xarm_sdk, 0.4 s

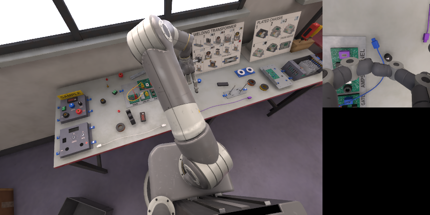R 588 -94 121, -16 -15 -98, -97 -17 18, 0, tips 0 -16 161, 30 94 176, 0 3 154, -30 94 176. Base. Camera 6 148 853, 49 -7 -87, -13 -99 0
arm.set_servo_cartesian([587.6, -94.2, 121.0, 169.5, -6.9, -78.5])
arm.set_gripper_position(0)
arm.move_thumb(0.0, -15.8, 160.5)
arm.move_index(30.3, 94.0, 176.5)
arm.move_middle(0.0, 2.6, 153.6)
arm.move_ring(-30.3, 94.2, 176.2)
base.move(0.0, 0.0, 0.0)

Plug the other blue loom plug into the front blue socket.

arm.set_servo_cartesian([580.2, -131.2, 104.3, 166.9, -20.2, -77.2])
arm.move_thumb(0.0, 4.9, 145.1)
arm.move_index(30.3, 93.5, 177.1)
arm.move_middle(0.0, -16.4, 143.6)
arm.move_ring(-30.3, 94.3, 176.1)
